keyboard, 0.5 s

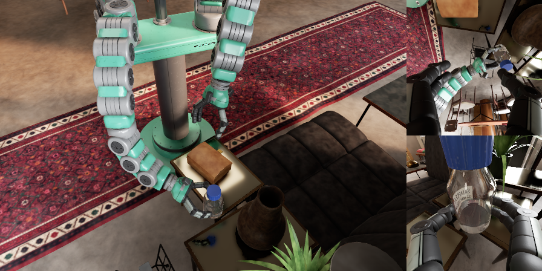R 27 902 465, 88 31 -36, -38 0 -93, 61, tips 0 -41 145, 12 37 146, -12 38 146. L 14 688 641, -24 94 -26, 68 -4 -74, 86, tips 0 53 146, 12 -51 147, -12 -51 147. Camera 1511, 0 75 66, 100 0 0

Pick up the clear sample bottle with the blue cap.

R> a37 r13 w97 q8 x15 L> a18 f36 s28 i7 e15 l10
